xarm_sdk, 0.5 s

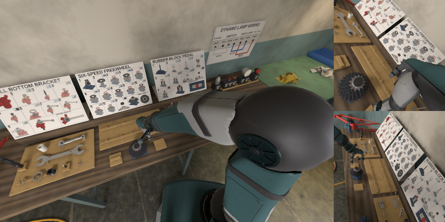R 358 333 202, 0 1 -100, 70 72 1, 49, tips 16 4 124, 15 91 125, 7 44 75. Base. Camera 16 180 796, 64 7 -77, 10 -99 0
arm.set_servo_cartesian([358.4, 332.7, 201.5, 179.7, -0.3, 135.8])
arm.set_gripper_position(434)
arm.move_thumb(16.3, 3.6, 124.4)
arm.move_index(15.4, 91.2, 125.4)
arm.move_middle(6.5, 44.0, 74.6)
base.move(0.0, 0.0, 0.0)

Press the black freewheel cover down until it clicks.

arm.set_servo_cartesian([361.6, 327.6, 203.4, 180.0, 0.2, 135.4])
arm.set_gripper_position(438)
arm.move_thumb(15.3, 3.3, 124.5)
arm.move_index(15.5, 91.1, 125.5)
arm.move_middle(6.5, 44.0, 74.7)
